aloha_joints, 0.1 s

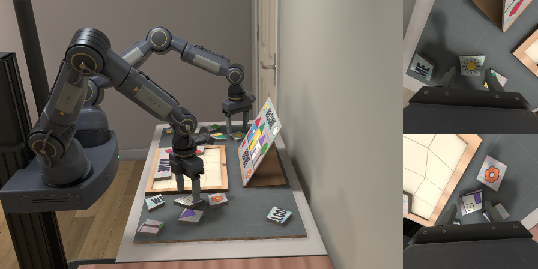R joints 8 33 5 106 -32 44 -18, 449 -245 50, 0 1 -100, 62 -78 -1, 67. L joints 2 58 2 59 -25 65 -48, 628 225 49, 0 1 -100, -85 -52 0, 68. Torso joints 506. Base. Camera 535 -1330 697, -3 92 -39, 100 1 -6
[0.034, 1.007, 0.039, 1.025, -0.429, 1.140, -0.846, 0.62, 0.139, 0.570, 0.082, 1.854, -0.567, 0.775, -0.319, 0.61, 0.506, 0.000, 0.000, 0.000]

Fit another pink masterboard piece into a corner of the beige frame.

[0.034, 1.007, 0.039, 1.025, -0.430, 1.140, -0.846, 0.62, 0.136, 0.573, 0.069, 1.858, -0.575, 0.767, -0.299, 0.61, 0.506, 0.000, 0.000, 0.000]
